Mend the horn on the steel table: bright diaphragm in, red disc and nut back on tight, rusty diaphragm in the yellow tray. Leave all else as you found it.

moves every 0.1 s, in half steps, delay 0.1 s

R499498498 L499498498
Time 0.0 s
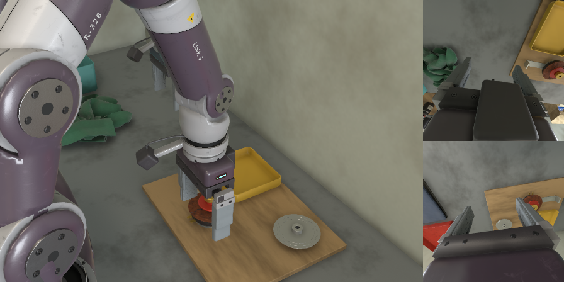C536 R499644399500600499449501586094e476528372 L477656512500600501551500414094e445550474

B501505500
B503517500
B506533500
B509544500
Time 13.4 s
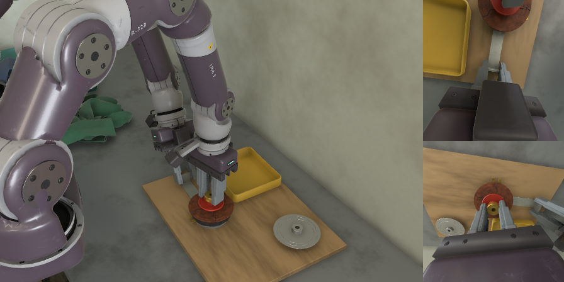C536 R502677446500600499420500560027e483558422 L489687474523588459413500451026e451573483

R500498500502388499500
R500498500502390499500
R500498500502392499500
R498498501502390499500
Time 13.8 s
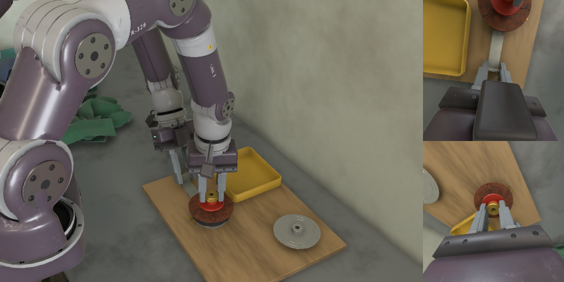C536 R503677446500600500402500481027e483558422 L489687474523588459413500451026e451573483

R498498501502388499500
R498498501502388499500
R498498501502390499500
R497498499502390499500
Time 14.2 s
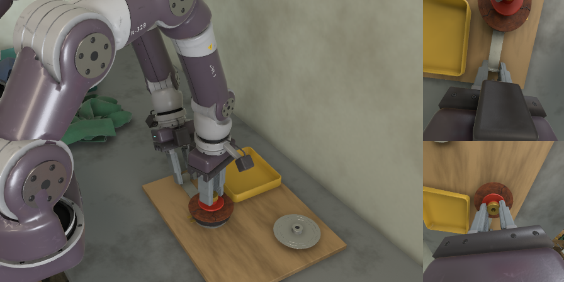C536 R503677446500600500449499414027e483558422 L489687474523588459413500451026e451573483

R497498499502392499500
R497498499502390499500
R497498499502390499500
R497498499502396499500
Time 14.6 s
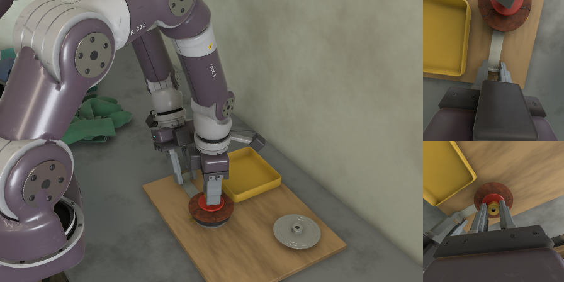C536 R503677447500600500528500404027e482558422 L489687474523588459413500451026e451573483

R497498499500436500500
R499498498500478500500
hold
hold
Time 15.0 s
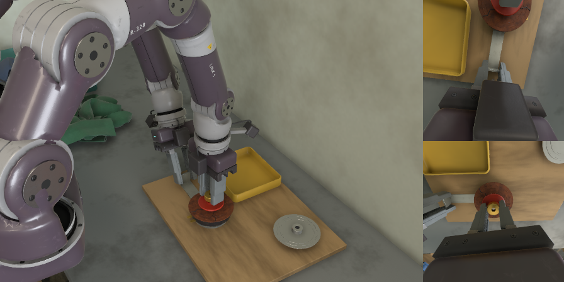C536 R503677447500600500563500422027e482558422 L489687474523588459413500451026e451573483

R497498499500546500510
R499498498500592500508
R497498499500610500500
R497498499500610500500
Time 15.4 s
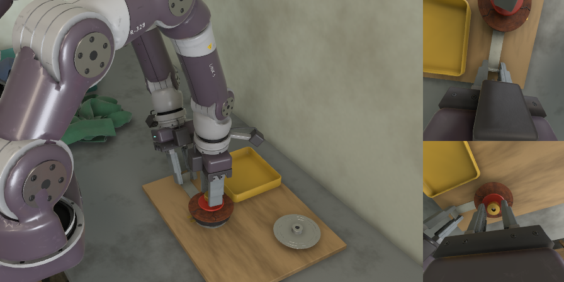C536 R503677447500600499524499403035e482558422 L489687474523588459413500451026e451573483

R499498498500610500500
R499498498500610500500
R499500498500610500500
R499500498500610500500
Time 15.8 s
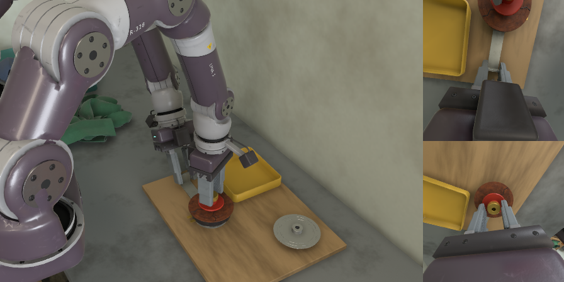C536 R503677447500600500444500417035e482558422 L489687474523588459413500451026e451573483

R498498496500610500500
R498498496500610500500
R499498498500610500500
R499498498500608500500
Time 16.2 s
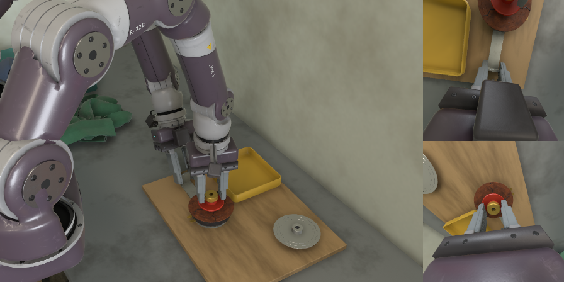C536 R503677447500600499401500486035e482558421 L489687474523588459413500451026e451573483

R497498499500608500500
R497498499501610502500
R499498498503610501500
R499500498500612500500
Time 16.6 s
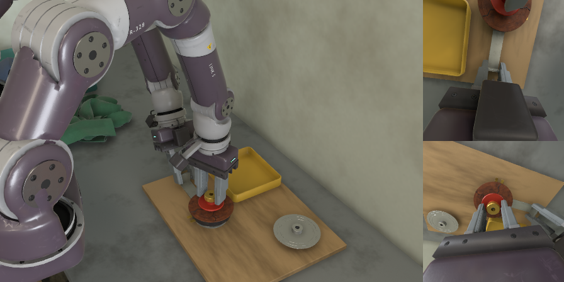C536 R503677447500600500423500564035e482558421 L489687474523588459413500451026e451573483

R499500498500610500500
R499498498500610500500
R499498498500610500500
R499498498500610500500
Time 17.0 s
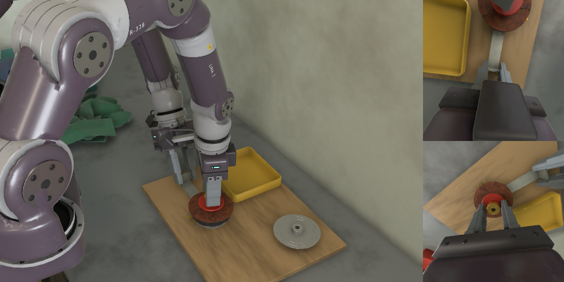C536 R503677447500600500495500600035e482558421 L489687474523588459413500451026e451573483

R499498498500610500500
R499498498500610500500
R497498499500610500500
R497498499502610499500
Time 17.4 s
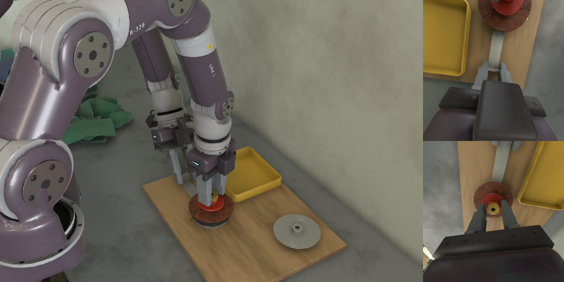C536 R503677447500600499578500563035e482558422 L489687474523588459413500451026e451573483

R499498498502610499500
R499498498501594502466
R499498498500516500500
R499500498500436500500
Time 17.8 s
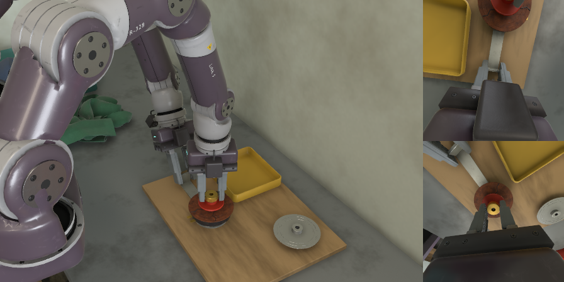C536 R503677447500600500600500509027e482558421 L489687474523588459413500451026e451573483

R499500498500398500500
R499500498502388499500
R499500498502388499500
R499500498499390498500
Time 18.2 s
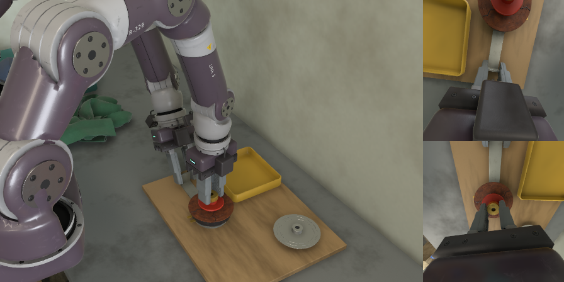C536 R502677447500600500567500574027e482558421 L489687474523588459413500451026e451573483

R499500498501390497500
R499500498502390499500
R499500498500390500500
R499500498500390500500
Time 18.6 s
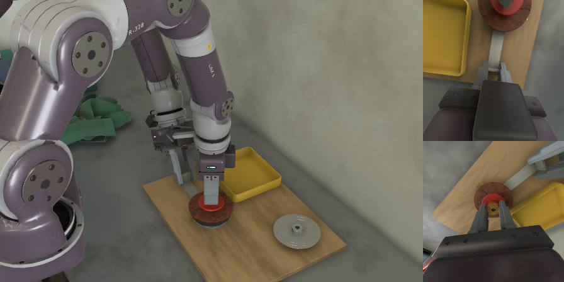C536 R502677447500600500490500600027e482558421 L489687474523588459413500451026e451573483

R500500500502390499500
R500500500502390499500
R500500500500388500500
R500500500500390500500
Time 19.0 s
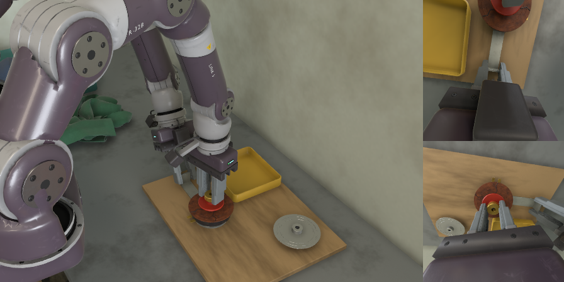C536 R503677446500600500420500560027e482558421 L489687474523588459413500451026e451573483

R500500500502390499500
R500500500502390499500
R500498500502390499500
R500498500502390499500
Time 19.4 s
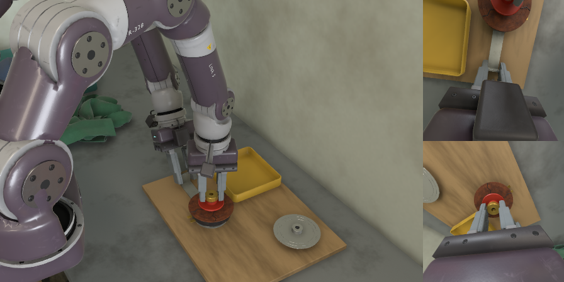C536 R503677446500600500402500481027e482558421 L489687474523588459413500451026e451573483

R498500501502390499500
R497500499501390497500
R497500499501388497500
R497500499500390500500
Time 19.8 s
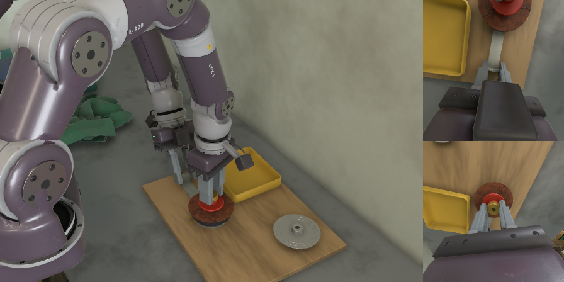C536 R503677447500600500449500414027e482558421 L489687474523588459413500451026e451573483

R497500499500390500500
R497500499502390499500
R497498499502390499500
R499498498500398500500
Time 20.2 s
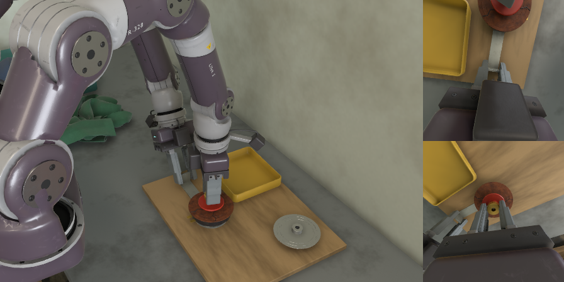C536 R503677447500600500529500404027e482558421 L489687474523588459413500451026e451573483

R499500498500436500500
hold
R499500498500496500500
hold
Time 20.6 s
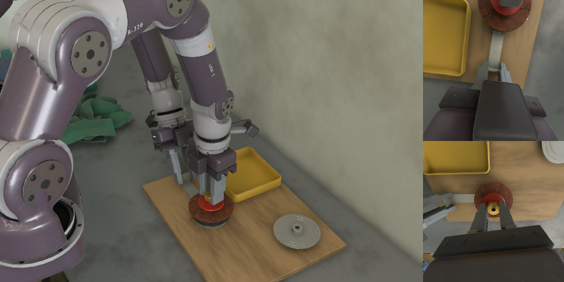C536 R503677447500600500563500422027e482558421 L489687474523588459413500451026e451573483

hold
R499500498500544500510
R499500498500586500508
R499498498500602500500
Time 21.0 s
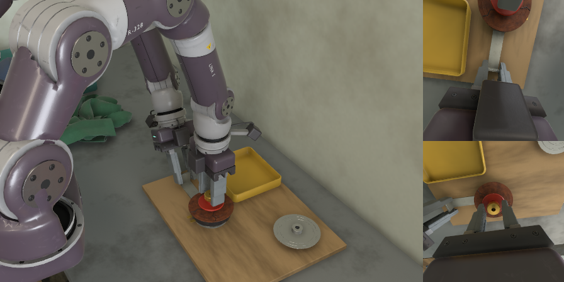C536 R503677447500600499545500411037e482558421 L489687474523588459413500451026e451573483

R497498499500604500500
R497498499500602500500
R499498498500602500500
R499498498500602500500
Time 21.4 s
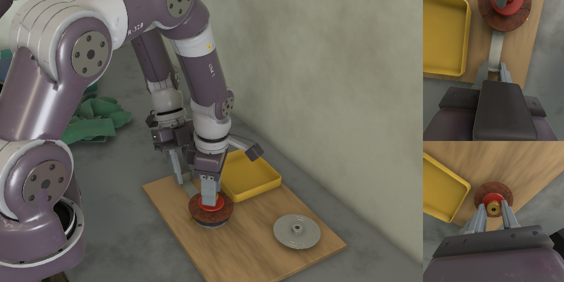C536 R503677447500600500469500405035e482558421 L489687474523588459413500451026e451573483

R499498498500602500500
R499498498500602500500
R499498498500602500500
R499498498500602500500
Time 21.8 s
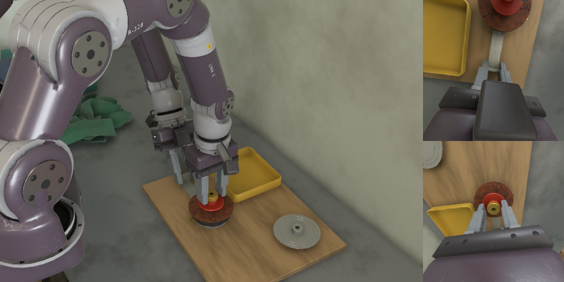C536 R503677447500600500412500453035e482558421 L489687474523588459413500451026e451573483

R499500498500602500500
R499500498500602500500
R497498499500602500500
R497498499500604500500
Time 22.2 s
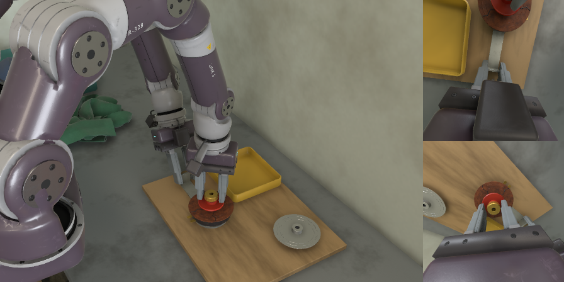C536 R503677447500600499404500528035e482558421 L489687474523588459413500451026e451573483

R499498498500604500500
R499498498503600501500
R499498498502602499500
R498498496500604500500
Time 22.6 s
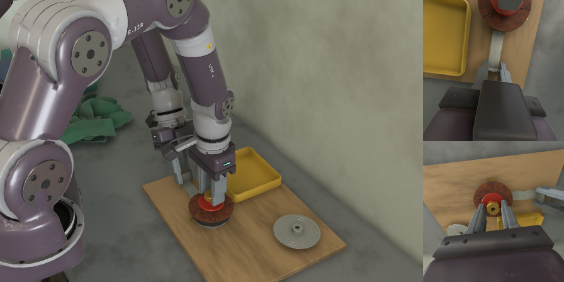C536 R503677447500600500451500587035e482558421 L489687474523588459413500451026e451573483

R499498498501602502500
R499498498501602502500
R499498498500602500500
R497500499500602500500
